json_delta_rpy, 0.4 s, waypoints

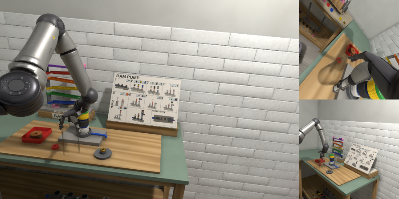R 344 -285 143, 0 0 -100, 64 77 0, 81, tips 13 -10 104, 20 87 105, 6 89 105, -8 34 56. Base. Camera -521 -266 611, 85 -40 -34, -40 -91 9

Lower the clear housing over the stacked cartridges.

{"arm": {"position": {"x": 0.1, "y": -0.2, "z": 0.0}, "rotation": {"roll": 0.3, "pitch": 0.2, "yaw": -0.8}, "grip": 0.84, "thumb": {"thumb_x": 0.0, "thumb_y": 7.5, "thumb_z": 1.0}, "index": {"index_x": -0.1, "index_y": -5.4, "index_z": 0.2}, "middle": {"middle_x": 0.0, "middle_y": -7.8, "middle_z": 0.0}, "ring": {"ring_x": 0.0, "ring_y": 0.0, "ring_z": 0.1}}, "base": {"forward": -0.1, "left": 0.1, "turn_left": 0.0}}
